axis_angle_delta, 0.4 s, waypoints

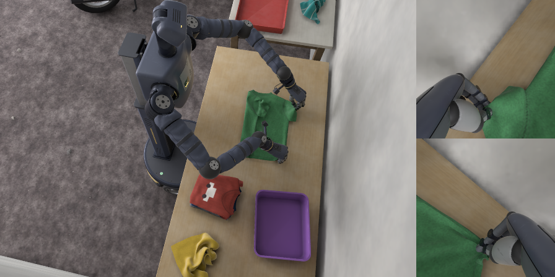R 629 -141 813, 11 1 -99, 99 6 11, 0, tips 13 51 122, 22 46 124, 1 51 127, -12 47 122, -28 49 109. L 670 166 830, 8 -3 -100, -91 40 -9, 0, tips 15 -45 122, 17 -59 126, 4 -55 125, -13 -50 122, -27 -53 109. Base. Camera 469 -887 2382, -13 43 -89, 97 24 -2

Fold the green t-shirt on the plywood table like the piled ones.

right position: -0.1 -0.1 0.7; rotation: -0.30 -0.96 0.02 1.1; gripper: 0.0; thumb: 0.7 2.8 -1.6; index: -0.4 -1.7 -0.9; middle: 0.3 -1.2 -0.7; little: 0.0 0.0 0.0
left position: -0.3 0.0 1.3; rotation: -0.32 0.94 -0.07 0.1; thumb: 0.4 -2.6 -1.4; index: 0.2 2.2 -0.9; middle: 0.0 0.8 -0.4; ring: 0.0 -0.1 0.0; little: 0.0 0.0 0.0
base: 0.0 0.0 -0.1
